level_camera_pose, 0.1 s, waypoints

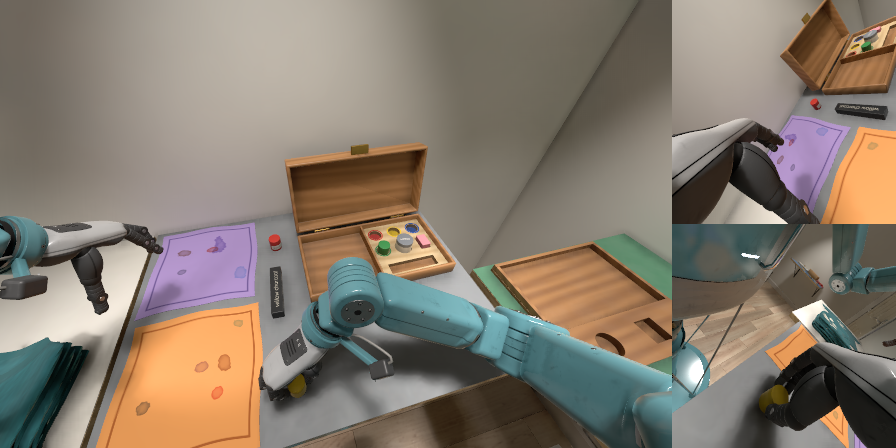R -67 487 127, 0 100 0, -92 0 -38, 24, tips 15 26 125, 22 65 126, 4 65 126. L -343 354 251, 0 100 0, -19 0 -98, 96, tips 15 12 123, 21 -106 124, 4 -106 125. Base. Head -14 43. Camera 523, 0 69 73, 100 0 0
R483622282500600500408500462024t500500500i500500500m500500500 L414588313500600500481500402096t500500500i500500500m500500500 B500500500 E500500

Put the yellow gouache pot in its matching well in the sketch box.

R483618282500600500407500462009t502517496i499489497m500495498 E498501
